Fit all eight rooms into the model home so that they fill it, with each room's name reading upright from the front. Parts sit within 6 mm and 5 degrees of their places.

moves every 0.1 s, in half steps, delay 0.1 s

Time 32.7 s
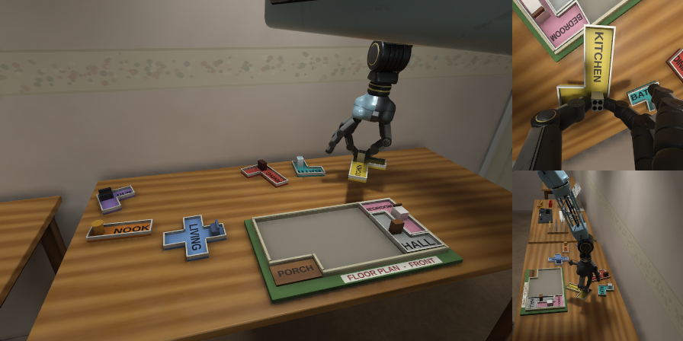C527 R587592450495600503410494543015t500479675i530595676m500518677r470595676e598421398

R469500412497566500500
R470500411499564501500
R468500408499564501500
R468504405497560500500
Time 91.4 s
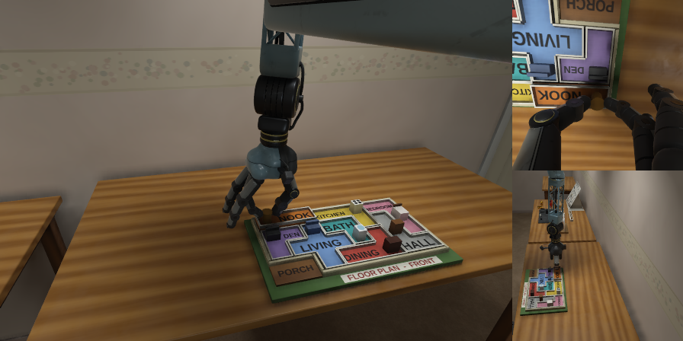C527 R513606395496600498403495476021t500476675i530595676m500520678r470595676e526422395

R500508500
hold
R500500500
hold
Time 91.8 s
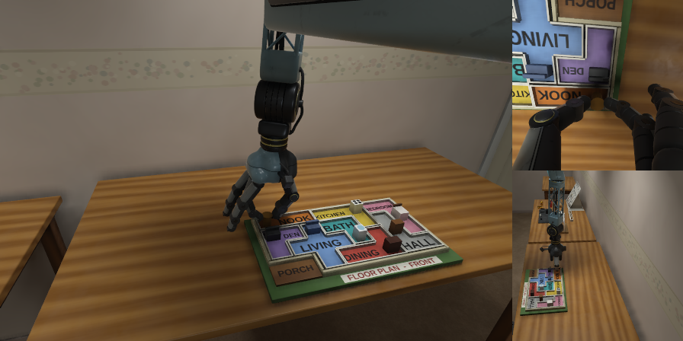C527 R513608395496600498403495476021t500476675i530595676m500520678r470595676e527424395

hold
R500500500t500506498m500491497
R500502500t500501500m500499500
Rt500499500m500501500
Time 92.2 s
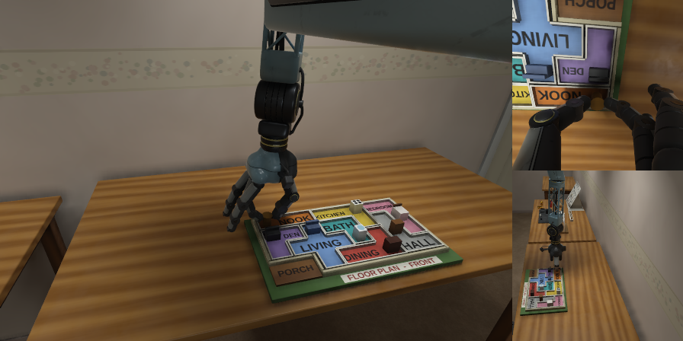C527 R513608395496600498403495476021t500476675i530595676m500521678r470595676e527424395

Rt500499500
Rt500499500m500501500
Rt500499500
Rt500495500i500502499m500505500r500502499
R500498500t500490500i500515492m500510500r500515492
R500490500t500488500i500522487m500512500r500517491
